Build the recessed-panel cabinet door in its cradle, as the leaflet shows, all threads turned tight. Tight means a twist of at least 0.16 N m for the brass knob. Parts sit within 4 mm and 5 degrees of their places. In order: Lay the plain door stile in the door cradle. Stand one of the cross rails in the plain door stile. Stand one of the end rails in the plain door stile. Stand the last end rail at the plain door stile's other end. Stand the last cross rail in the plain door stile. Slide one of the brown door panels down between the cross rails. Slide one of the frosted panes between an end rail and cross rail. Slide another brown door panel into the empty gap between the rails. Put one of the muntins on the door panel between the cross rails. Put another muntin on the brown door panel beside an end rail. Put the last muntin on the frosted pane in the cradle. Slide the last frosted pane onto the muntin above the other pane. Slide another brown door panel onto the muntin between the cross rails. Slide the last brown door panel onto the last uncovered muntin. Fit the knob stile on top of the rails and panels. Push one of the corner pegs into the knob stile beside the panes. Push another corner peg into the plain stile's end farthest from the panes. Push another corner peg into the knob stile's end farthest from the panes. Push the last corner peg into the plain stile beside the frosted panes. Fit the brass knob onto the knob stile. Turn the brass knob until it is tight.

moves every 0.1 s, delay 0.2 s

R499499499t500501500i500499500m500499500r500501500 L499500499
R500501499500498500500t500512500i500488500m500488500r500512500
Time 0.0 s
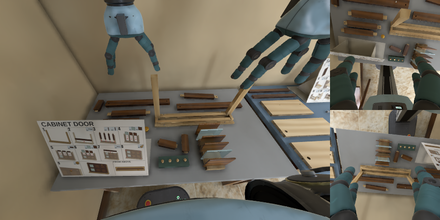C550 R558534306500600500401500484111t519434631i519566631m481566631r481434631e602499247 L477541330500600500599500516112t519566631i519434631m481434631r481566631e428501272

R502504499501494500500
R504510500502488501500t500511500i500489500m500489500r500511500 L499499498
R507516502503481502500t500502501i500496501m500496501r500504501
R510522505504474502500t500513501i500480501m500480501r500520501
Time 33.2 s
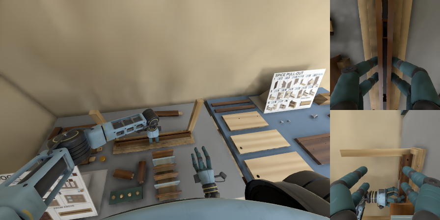C550 R541641299485500599500600500066t519459631i519541631m481542631r481459631e604594220 L482663330501600499485501599015t519515630i519484631m481484631r481516630e425586284

hold
hold
L499500499
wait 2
Lt500488495i500522490m500521490r500479490
Lt500499500i500499500m500499500r500499500
Lt500502500i500498500m500498500r500502500
Lt500504500i500496500m500496500r500504500
Lt500511500i500490500m500490500r500511500
Lt500526500i500476499m500476499r500526499
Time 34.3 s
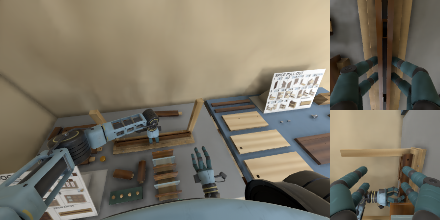C550 R541641299485500599500600500066t519459631i519541631m481542631r481459631e604594220 L482663330501600499485501599020t519517630i519481631m481482631r481518631e425586284

Lt500525501i500476500m500475500r500525500
Lt500517500m500482500r500518500
Lt500506500
hold
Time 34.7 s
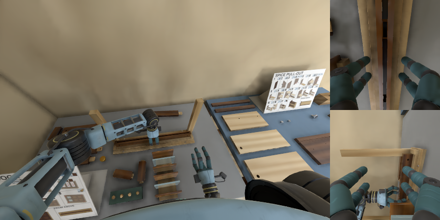C550 R541641299485500599500600500066t519459631i519541631m481542631r481459631e604594220 L482664330501600499485501599065t519542631i519461631m481460631r481540631e425586284

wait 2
L500498499
L500494499
L499486499
L498475499500499499500
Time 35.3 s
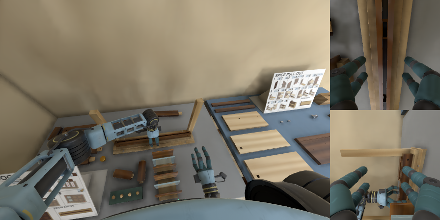C550 R541641299485500599500600500066t519459631i519541631m481542631r481459631e604594220 L482663330501600499485501599073t519545631i519455631m481455631r481545631e425586284

L494464496499497496500
L488455492497495492500
L479450487496491486500
L471448481495487481500
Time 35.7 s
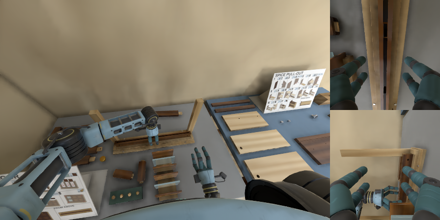C550 R541641299485500599500600500066t519459631i519541631m481542631r481459631e604594220 L482656329502600499484501599073t519545631i519455631m481455631r481545631e421584284

L464448476494483476500
L459449472494481473500
L456452470494479472500
L455455469494478472500
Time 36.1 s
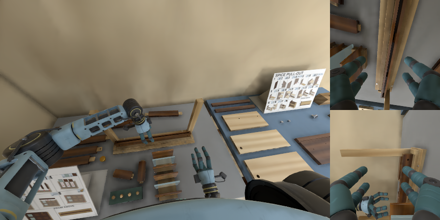C550 R541641299485500599500600500066t519459631i519541631m481542631r481459631e604594220 L474639324522598496472510596073t519545631i519455631m481455631r481545631e403580277

L455460470493476473500
L456464472492475473500
L456466474492474474500
L456467476492473476500
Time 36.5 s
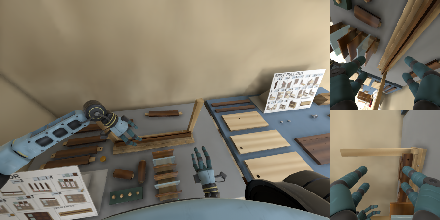C550 R542641299485500599500600500066t519459631i519541631m481542631r481459631e605594221 L460624314552585501454527585073t519545631i519455631m481455631r481545631e383575255

L456468480492472478500
L457469485492470479500
L458471491493469480500
L458476497493467482500
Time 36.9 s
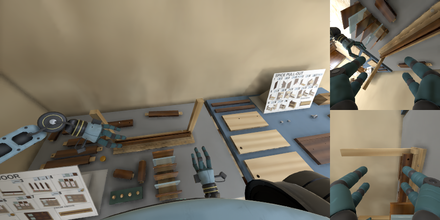C550 R542641300485500599500600500066t519459631i519541631m481542631r481459631e605594221 L446612306572568513442549565073t519545631i519455631m481455631r481545631e373561231

L459482501493467483500
L460489504493466484500
L462496505494466485500
L463501506494465486500
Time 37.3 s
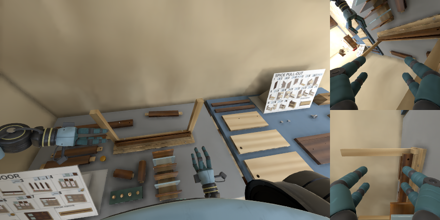C550 R542641300485500599500600500066t519459631i519541631m481542631r481459631e605594221 L432603305576554536435567537073t519545631i519455631m481455631r481545631e374544216

L464505507493465487500
L464507508493465488500
L465510510492466489500
L466514512491466490500
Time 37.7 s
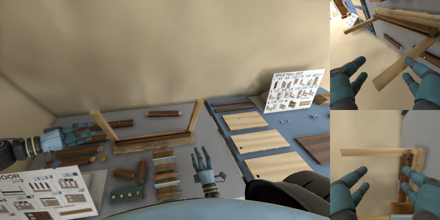C550 R542641300485500599500600500066t519459631i519541631m481542631r481459631e605594221 L419602308565545562440579505073t519545631i519455631m481455631r481545631e376538209

L469521515490467492500
L473529517488469494500
L477537518486470497500
L479542519483471500500
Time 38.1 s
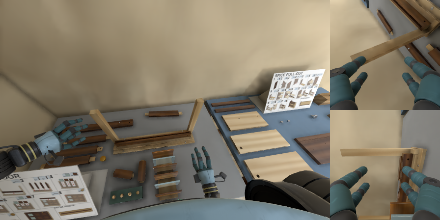C550 R542641300485500599500600500066t519459631i519541631m481542631r481459631e605594221 L406607312542545579454585475073t519545631i519455631m481455631r481545631e377539206

L478543519481471503500
L476543519479472504500
L473541519477473504500
L472539520474474503500
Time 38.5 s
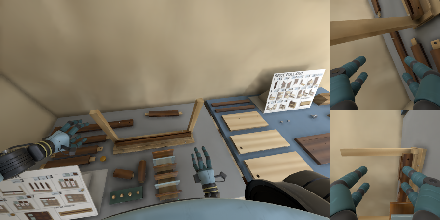C550 R542641300485500599500600500066t519459631i519541631m481542631r481459631e605594221 L397621318515559579469579447073t519545631i519455631m481455631r481545631e374546212

L471537520471477502500
L471534520469480499500
L471531518468483496500
L471527516467485493500
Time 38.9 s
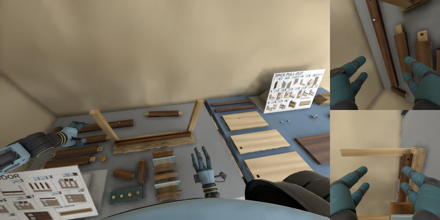C550 R542641300485500599500600500066t519459631i519541631m481542631r481459631e605594221 L386635324491580560487558420073t519545631i519455631m481455631r481545631e373557226

L473524513469487491500
L476523510473489490500
L481523506478492490500
L487523503484494492500
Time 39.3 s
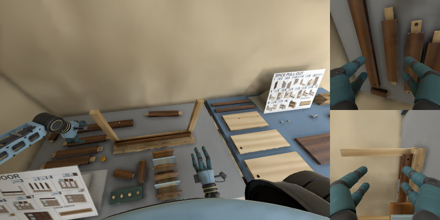C550 R542641299485500599500600500066t519459631i519541631m481542631r481459631e605594221 L376646328490597523507524403073t519545631i519455631m481455631r481545631e376567243

L492520501490496495500
L497516500
L499511499
hold
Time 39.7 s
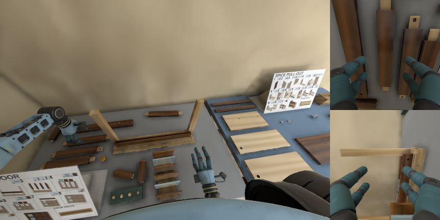C550 R542641299485500599500600500066t519459631i519541631m481542631r481459631e605594220 L370654329500600501516501401073t519545631i519455631m481455631r481545631e384574257

hold
hold
hold
hold
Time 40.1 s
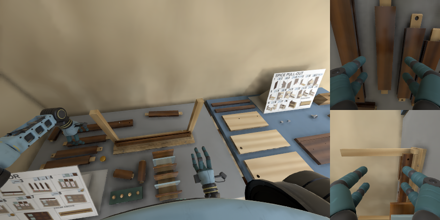C550 R542641299485500599500600500066t519459631i519541631m481542631r481459631e605594221 L370657329500600500517500401073t519545631i519455631m481455631r481545631e385575259

hold
L501499500
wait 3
L501502500t500494500i500506500m500505500r500495500
L501506499
L501513499m500505500r500495500
L501519499t500495500i500505500m500505500r500495500
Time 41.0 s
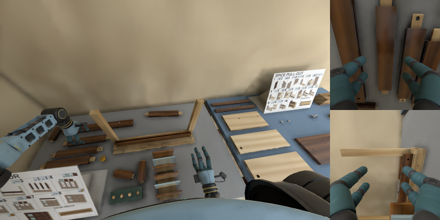C550 R542641299485500599500600500066t519459631i519541631m481542631r481459631e605594221 L370658330500600500517500401069t519542631i519457631m481457631r481543631e386575260

L501525499t500495500i500505500m500505500r500495500
L501527499t500495500i500505500m500505500r500495500
L501525499t500495500i500505500m500505500r500495500
L501520499t500495500i500505500m500505500r500495500
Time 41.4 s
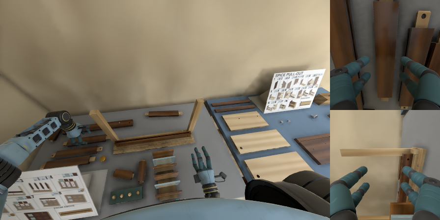C550 R542641299485500599500600500066t519459631i519541631m481542631r481459631e605594221 L370665330500600500517500401056t519536631i519463631m481463631r481538631e388578262

L501513499t500495500i500505500m500505500r500495500
L501507499t500495500i500505500m500505500r500495500
Lt500495500i500505500m500505500r500495500
Lt500500501i500505500m500505500r500495500
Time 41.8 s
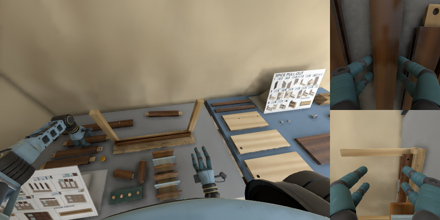C550 R542641299485500599500600500066t519459631i519541631m481542631r481459631e605594220 L370671329500600500517500401045t519530631i519468631m481468631r481532631e392582264

Lt500501500i500500501m500505500r500495500
Li500499500m500499500r500499500
L501498499t500488497i500516496m500515496r500484496
L500496499t500477493i500533488m500532488r500468488
L500491500t500470488i500543479m500543479r500458479
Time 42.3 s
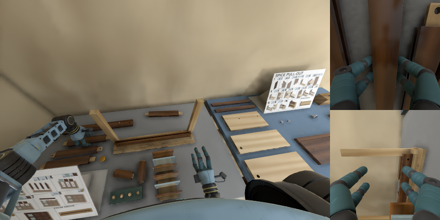C550 R542641299485500599500600500066t519459631i519541631m481542631r481459631e605594221 L370672329500600500517500401042t519529631i519471631m481471631r481529631e393582265

L501483500501500499500t500472488m500542479
L503470502504499497500
L506457504508498495500t500473489
L511446507515496491500i500541479
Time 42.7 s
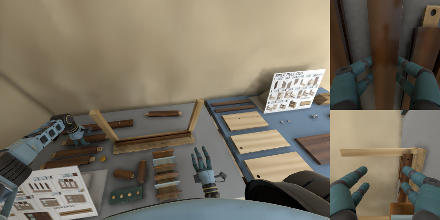C550 R542641299485500599500600500066t519459631i519541631m481542631r481459631e605594220 L370668329500600501517500401036t519525630i519473631m481473631r481526631e391581263

L516438509520494487500
L521433509526492484500
L525429510529490483500
L528428508531489482500
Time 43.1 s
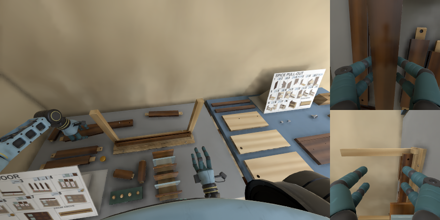C550 R542641299485500599500600500066t519459631i519541631m481542631r481459631e605594220 L374651333510598518523516404036t519525630i519473631m481473631r481526631e382575253

L530427507531489482500
R501500499 L531427505531489483500
L532427503530489483500
L532427501529489483500
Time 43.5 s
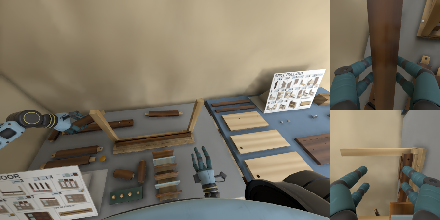C550 R542641299485500599500600500066t519459631i519541631m481542631r481459631e605594221 L384627337523582553540542418036t519525630i519473631m481473631r481526631e375565235

L532427500529489482500
L532429498529490482500
L531432498528491482500
L529443499525493484500e503497481
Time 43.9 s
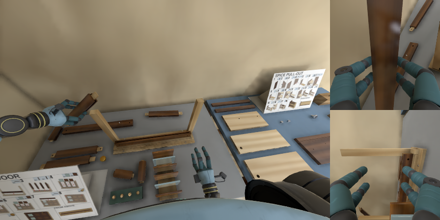C550 R542641299485500599500600500066t519459631i519541631m481542631r481459631e605594221 L394602338527554580558556442036t519525630i519473631m481473631r481526631e373552223

Re500500500 L527456501521494486500e502513487
L527465502519496487500e499517494
L533470503519498486500e499513504
L546472502522499483500
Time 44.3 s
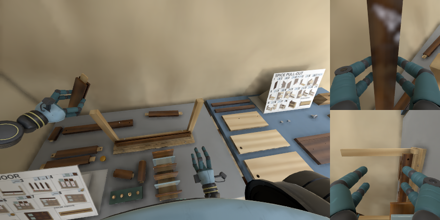C550 R542641299485500599500600500066t519459631i519541631m481542631r481459631e605594221 L403583338527525593573558464036t519525630i519473631m481473631r481526631e374548215

L560477500525500480500
L569487495525499478500
L571500489521497479500e501524556
L570514484516494479500e507532565
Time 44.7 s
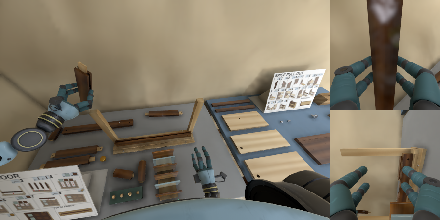C550 R542641299485500599500600500066t519459631i519541631m481542631r481459631e605594221 L419574339527495596584550479036t519525630i519473631m481473631r481526631e373552219

L565527481510491481500e516540570
L559540479503489482500e525548567
L552549477497488483500e533554557
L545555474492488484500e538556544
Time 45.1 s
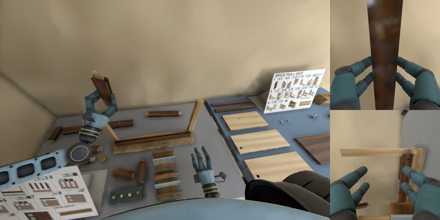C550 R542641299485500599500600500066t519459631i519541631m481542631r481459631e605594221 L442579334516472595595530493036t519525630i519473631m481473631r481526631e374562239

L540559471488488485500e541556530
L536559468485489486500e542553519
L532555471484490487500e540546510
L526549480485492489500e535538505
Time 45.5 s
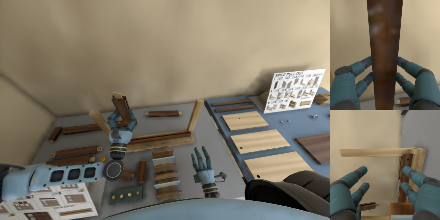C550 R541641299485500599500600500066t519459631i519541631m481542631r481459631e605594220 L457598326497480598599512505036t519525630i519473631m481473631r481526631e386581256

L519540492488493491500e528527503
L511530503492496494500e519518501
L505519510495498497500e511510499
L501511512497499499500
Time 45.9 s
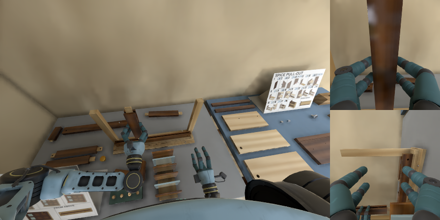C550 R541641299485500599500600500066t519459631i519541631m481542631r481459631e604594221 L465615320486496599599501514036t519525630i519473631m481473631r481526631e398595259

L499505510
L499502506
hold
hold
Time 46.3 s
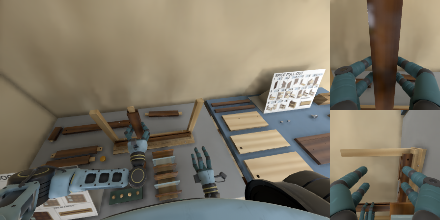C550 R541641299485500599500600500066t519459631i519541631m481542631r481459631e604594221 L466619324484500599599500516036t519525630i519473631m481473631r481526631e402598259

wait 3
L499499499
L498500498
hold
hold
L500499499
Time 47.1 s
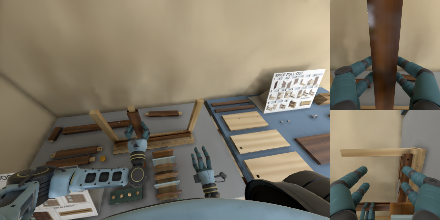C550 R541641299485500599500600500066t519459631i519541631m481542631r481459631e604594221 L465619324485500599599500515036t519525630i519473631m481473631r481526631e401597259

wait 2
L500500500
L499501502
L499502504500499500500
L498503505
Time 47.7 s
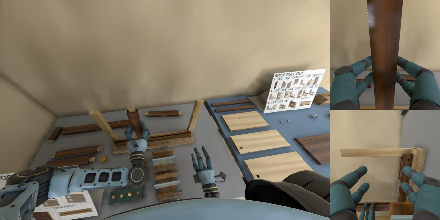C550 R541641299485500599500600500066t519459631i519541631m481542631r481459631e604594221 L465619324485500599599500515036t519525630i519473631m481473631r481526631e401597259

L499504503
L499506501
L500507499
L500507499
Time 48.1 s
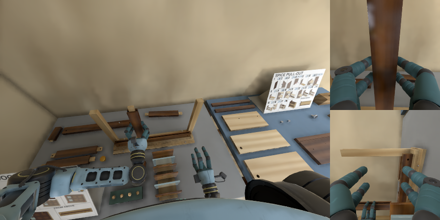C550 R541641299485500599500600500066t519459631i519541631m481542631r481459631e604594221 L465621326484500599599500516036t519525630i519473631m481473631r481526631e402598259

L500506499
L500506499t500474490m500542478
L500506499
L500507499
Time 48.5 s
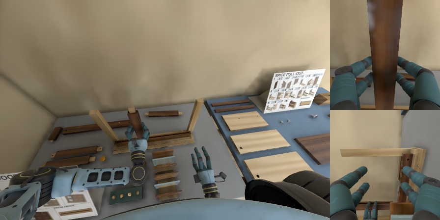C550 R541641299485500599500600500066t519459631i519541631m481542631r481459631e604594221 L465623326484500599599500516036t519525630i519473631m481473631r481526631e402598259

L500507500
L500507500
L500507499
L500507499500500500500
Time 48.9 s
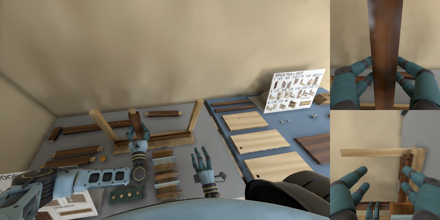C550 R541641299485500599500600500066t519459631i519541631m481542631r481459631e604594221 L465626326484500599599500516036t519525630i519473631m481473631r481525630e403599259

L500507499
L500507500
L500507499
L500506499e503500503
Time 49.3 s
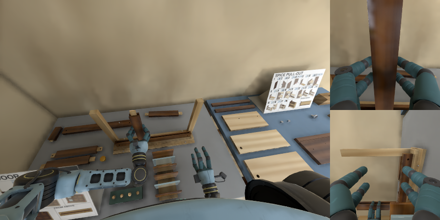C550 R541641299485500599500600500066t519459631i519541631m481542631r481459631e604594221 L465628326484500599599500516036t519525630i519473631m481473631r481525630e404600258

L500506499
L500506500
L500508500
L500499499
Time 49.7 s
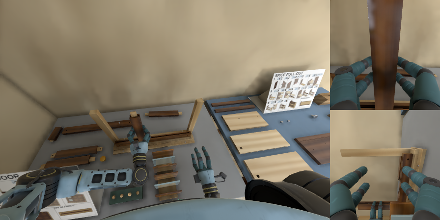C550 R541641299485500599500600500066t519459631i519541631m481542631r481459631e604594221 L465630326484500599599500516036t519525630i519473631m481473631r481525630e405600259

L499499500
Lt500473489m500541479
hold
hold
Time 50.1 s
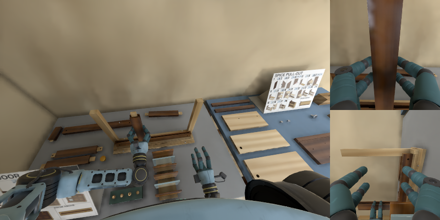C550 R541641299485500599500600500066t519459631i519541631m481542631r481459631e604594221 L465630326484500599599500516036t519525630i519473631m481473631r481525630e405600259

hold
R501497502499502500500t500493500i500507500m500507500r500493500 Lt500482494i500529489m500529489r500472489
R502495506498505500500 L500500499t500496499i500507498m500507498r500493498
R504490512497510500500 L500500495t500502500i500498500m500498500r500502500
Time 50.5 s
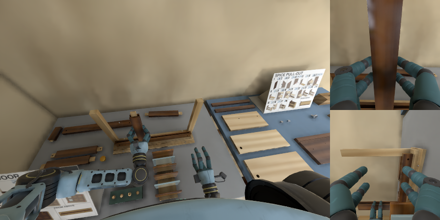C550 R541641299485500599500600500067t519458631i519541631m481542631r481459631e604594221 L465630326484501599599500516036t519525630i519473631m481473631r481525630e404600259

R506485519496515500500 L501499490t500503500i500497500m500497500r500503500
R509480526494520500500i500501500m500501500 L501498479t500506500i500494500m500494500r500507500
R511477531492523501500 L501496469t500511500i500490500m500490500r500511500
R511477532491522501500 L498492457500502500500t500510501r500510500e489499486
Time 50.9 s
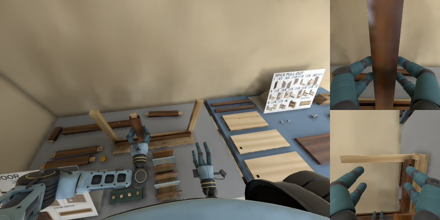C550 R543638304498504600500600496079t519452631i519548631m481548631r481453631e602595218 L465630324484501599599500516042t519529630i519470631m481470631r481529631e404601258

R511479529492520501500 L493488450499504500500t500506501i500495500m500495500r500506500e480494483
R508483522494515501500 L484482445499507500500e468484478
R506487515495510501500 L476477443499510500500t500499500e459474471
L468474443499512500500t500499500e451462464
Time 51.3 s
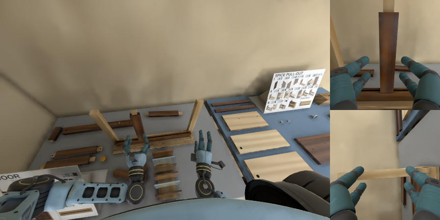C550 R548631315522513597497599487080t519452631i519548631m481548631r481452631e592601214 L464627310487502599599500513061t519539631i519462631m481462631r481538631e401601254

R502496503 L464473443498513499500e448450451
R501499500500501500500 L461474443498514499500e451438438
L460476443498514499500e458425428
L460480442499515500500e470415428
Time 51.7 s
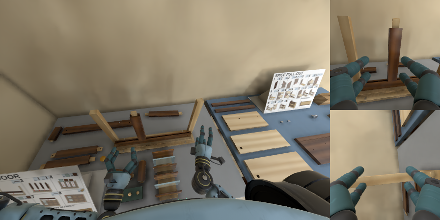C550 R549628318528517594495599484080t519452631i519548631m481548631r481452631e587604213 L454619290501505600600500499060t519538631i519462631m481462631r481538631e386589242

L460485443499515500500e484411437
L465489447498514500500e496419453
L470493454498513500500e503434470
L477496465498510500500e506454481
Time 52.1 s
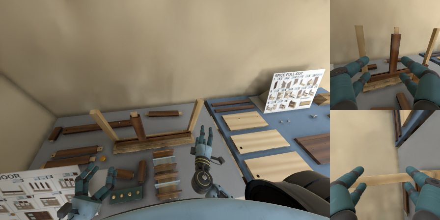C550 R549628318529517594495599484080t519452631i519548631m481548631r481452631e587604214 L441612271518507598598498482060t519538631i519462631m481462631r481538631e374562218

L483498476499507500500e505471490
L490499487
hold
L499500499
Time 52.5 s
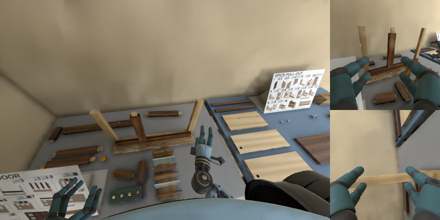C550 R549628318529517594495599484080t519452631i519548631m481548631r481452631e586604214 L433611260529509595596498471060t519538631i519462631m481462631r481538631e375543210

hold
hold
hold
hold
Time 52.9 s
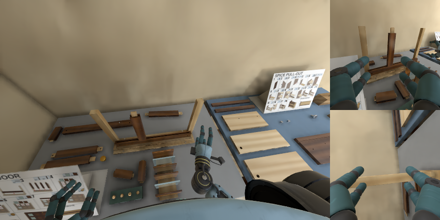C550 R549628318529517594495599484080t519452631i519548631m481548631r481452631e587604213 L433611259529509595596498471060t519538631i519462631m481462631r481538631e376542209

R502500502 L502500501
hold
hold
L501500501
